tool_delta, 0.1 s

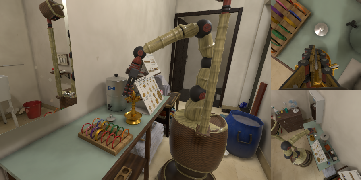R -57 285 871, -31 95 -5, -16 0 99, 4. Base. Camera 501, 1 29 96, 100 -2 0

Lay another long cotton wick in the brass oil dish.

R498499503500500500496
